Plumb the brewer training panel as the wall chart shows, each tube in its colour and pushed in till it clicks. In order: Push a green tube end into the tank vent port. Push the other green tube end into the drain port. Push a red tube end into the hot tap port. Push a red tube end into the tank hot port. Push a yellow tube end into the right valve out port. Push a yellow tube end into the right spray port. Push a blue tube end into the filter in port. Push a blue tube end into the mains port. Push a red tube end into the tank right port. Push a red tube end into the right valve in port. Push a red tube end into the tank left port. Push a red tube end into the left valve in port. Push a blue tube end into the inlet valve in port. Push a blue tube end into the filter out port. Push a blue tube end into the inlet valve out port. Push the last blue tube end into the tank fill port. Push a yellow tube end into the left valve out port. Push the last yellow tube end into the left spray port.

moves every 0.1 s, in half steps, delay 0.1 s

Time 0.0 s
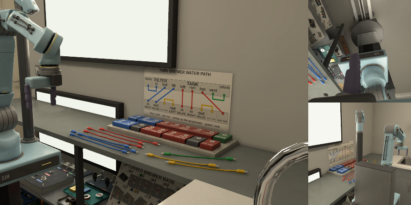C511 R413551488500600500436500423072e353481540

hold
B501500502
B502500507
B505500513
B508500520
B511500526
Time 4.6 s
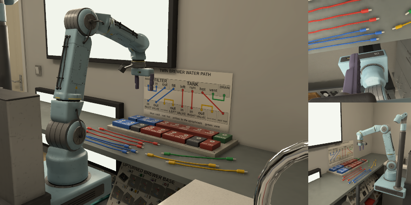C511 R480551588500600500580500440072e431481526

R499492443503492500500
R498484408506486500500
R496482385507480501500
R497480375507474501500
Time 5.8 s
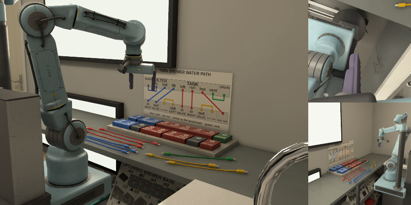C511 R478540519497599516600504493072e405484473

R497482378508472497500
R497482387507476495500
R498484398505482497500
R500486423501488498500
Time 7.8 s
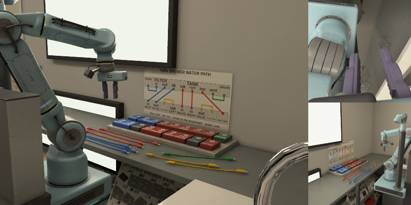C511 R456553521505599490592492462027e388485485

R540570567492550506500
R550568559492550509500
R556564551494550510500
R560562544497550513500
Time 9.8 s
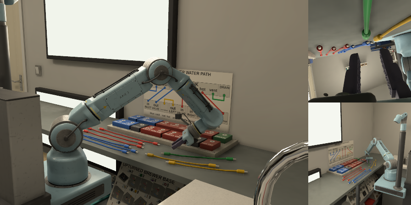C511 R521608554422562507490499400027e502524529

hold
R482510500500498500500
R466522500e496492499
R466530500503498500500
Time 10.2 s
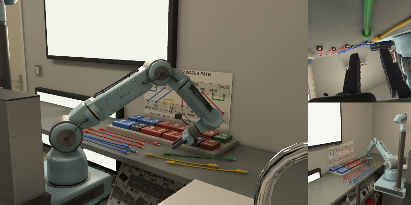C511 R518609554421562506491499400028e501523529

R474534499503498500500
R486528501
R494518500498498499473
hold
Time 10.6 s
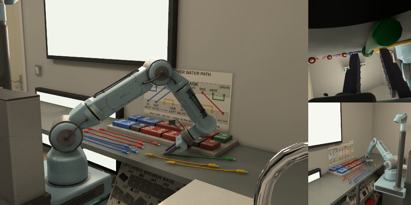C511 R513615554421561506492500400027e502525530

R500502500500500500500
hold
hold
hold
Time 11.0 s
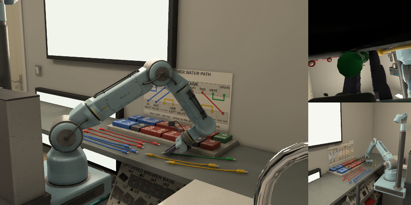C511 R513616554421562506493500400013e502525530

R502498501
R505482504503502497500
R509462508507504495500
R519444514516512485500
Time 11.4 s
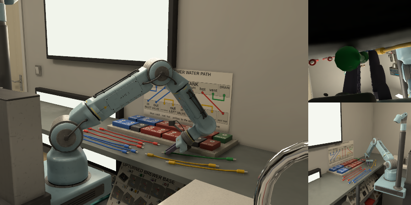C511 R514613554422563508492502400012e500522529

R532434525525518474500
R536430529529520464500
R539436531527520460500
R542440534525520456500
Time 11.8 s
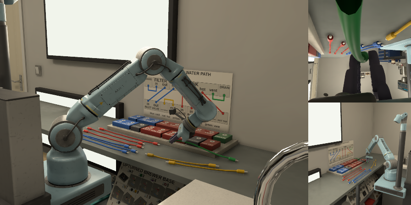C511 R521600560439574529482522404012e491509523

R542446534522518453500
R542450534518516452500
R545452536512514449500
R547456538506514447500
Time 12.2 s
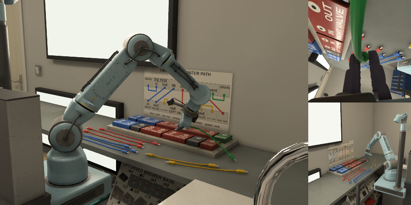C511 R530588567472584546482543411012e479499521

R547460541500514448500
R550466543492516448500
R553470546484518452500
R558474550478520455500
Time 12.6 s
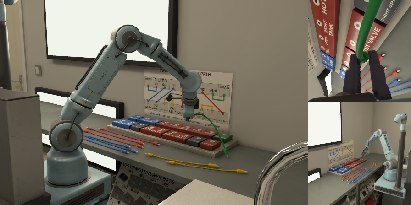C511 R541580576511589545490546412012e469493527

R561478552474524459500e477510573
R561488555472528465500e485526588
R561496555470530471500e491542606
R565508556467534477500e499564626
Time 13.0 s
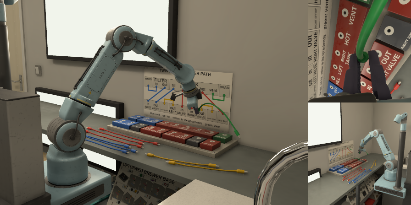C511 R554576587542588523484532407012e466498545

R568520556466540481500e510590635
R562536554469536487500e524608622
R555550550471532491500e540618595
R545564539474522493500e545614570
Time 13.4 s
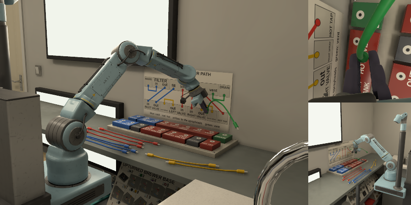C511 R567581598554584490463513408012e471520569

R535578527478510494500e538602551
R520572517484502497500e524576534
R509550508490500499500
R502528501496500499500
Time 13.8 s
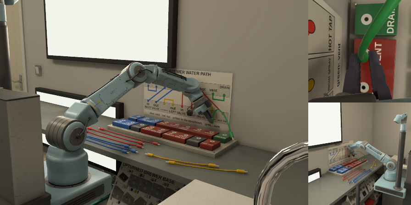C511 R574595604555579474456501410012e477537577

hold
hold
hold
hold
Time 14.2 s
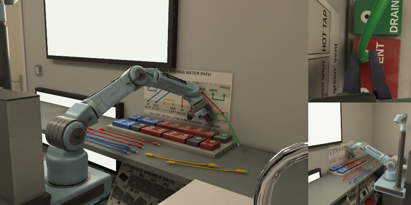C511 R574598604555579473456501410012e477537578

hold
R500508503497500497500
R500516503497500495500
R500518503
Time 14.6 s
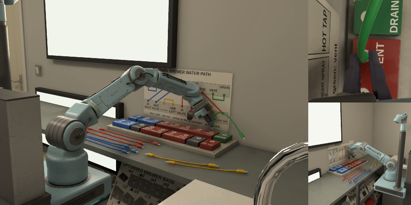C511 R574599604556578473456500410012e476539579

R500512500498500499500
R500512500
R500516500
R500518500
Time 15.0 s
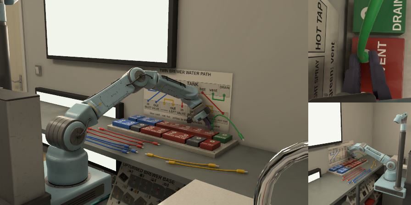C511 R574602604557577472456500410012e476540580

R500526500
R500536500
R501544498
R501554498
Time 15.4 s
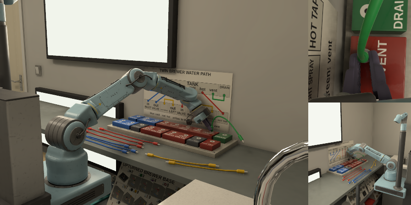C511 R574603604559576472456500410012e476541581

R501564498
R501564498
R500550500
R500534500
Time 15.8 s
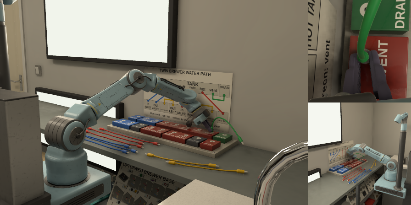C511 R574605604560575471457500410012e476542582

R500514500
R500504500
R500496500
R500494500
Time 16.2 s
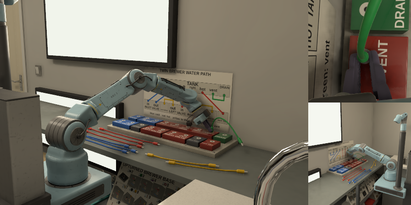C511 R574605604558576471456500410012e476542581

hold
hold
hold
R500500500
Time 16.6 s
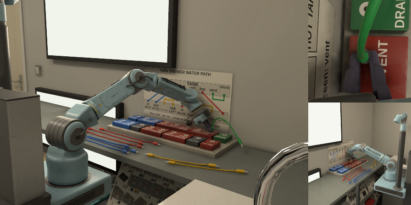C511 R574605604557577472456500410012e476541581

hold
hold
hold
hold
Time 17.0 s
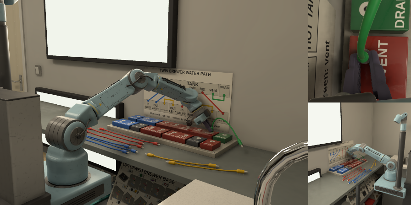C511 R574605604557577472456500410012e476541581

hold
hold
hold
R500500500500500500518
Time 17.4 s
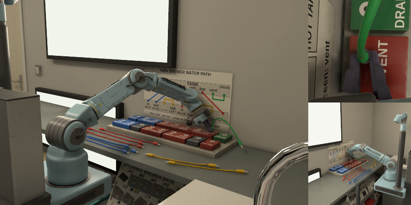C511 R574605604557577472456500410012e476541580

hold
hold
hold
R496496499
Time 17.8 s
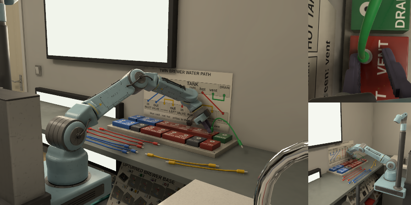C511 R574605604557577472456500410031e476541581

R483476501500498500500
R466450497497494503500
R453426472490478505500
R451420444484464510500
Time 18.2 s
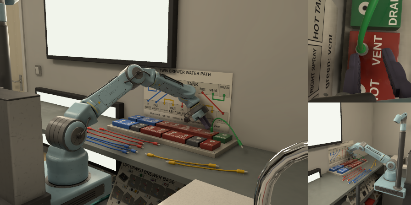C511 R568596602558577474463497407031e470530578

R460432433481456513500
R472446431478452513500
R481452428477450512500
R485458429477450512500
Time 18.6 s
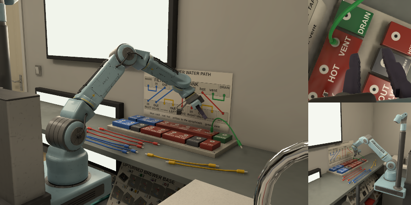C511 R561583587558579483499480402031e464509563

R491468431475452513500
R494472431474452512500
R498476432475452510500
R502478430475450510500
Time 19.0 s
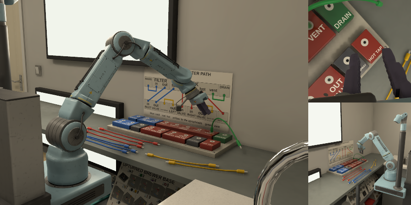C511 R559576572556582489537463414031e464498547

R508484430474452512500
R512488428472452511500
R517496428472450511500
R523504427474450512500
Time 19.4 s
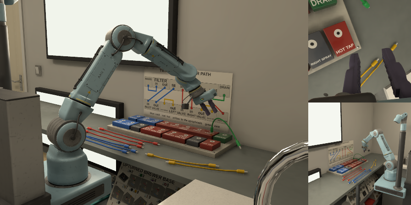C511 R562574556553585493567453442031e467494533

R535518432475452510500
R545530441475454510500
R550546467477458512500
R550552491481462510500
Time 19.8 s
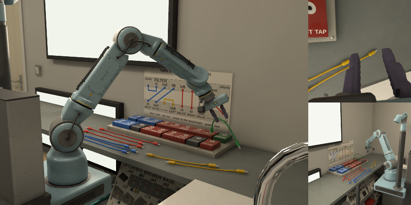C511 R571580544547588494585453478031e478498524

R538544511486472507500
R523530520492484503500
R508514515
R502502507498498499500
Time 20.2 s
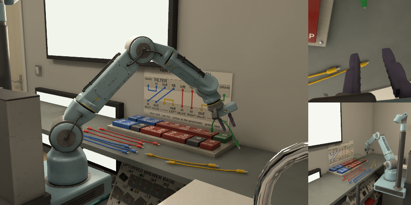C511 R576587547545589494589455494031e485505525

hold
R500500500
hold
hold
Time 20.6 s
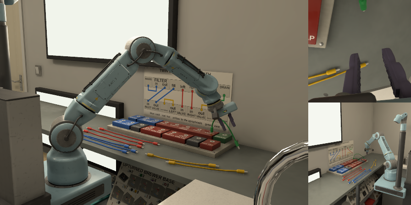C511 R576587547545589494589455494031e485504525

hold
hold
hold
hold
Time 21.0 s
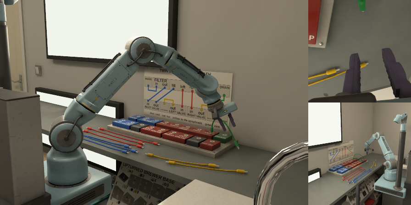C511 R576587547545589494589455494031e485504525

hold
hold
hold
hold
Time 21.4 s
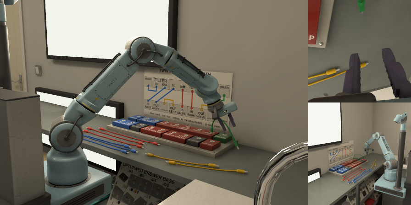C511 R576587547545589494589455494031e485504525

hold
hold
hold
R500502500
